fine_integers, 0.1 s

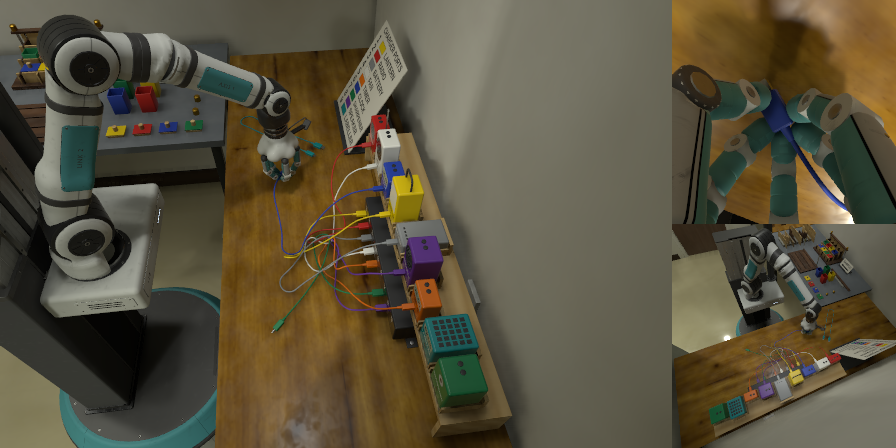R 480 254 35, 1 2 -100, -32 -95 -2, 18, tips 0 -28 145, 15 -4 148, 8 10 145, -6 8 147, -13 -4 148. Base. Camera 509 -632 906, 9 62 -78, 99 -13 1
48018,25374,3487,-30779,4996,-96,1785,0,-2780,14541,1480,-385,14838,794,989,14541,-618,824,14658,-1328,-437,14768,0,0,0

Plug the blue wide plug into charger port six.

47989,25367,3681,-30779,4996,-95,0,0,-2280,14341,-20,15,13938,194,289,14042,82,-76,13958,72,63,13968,-4,-14,0
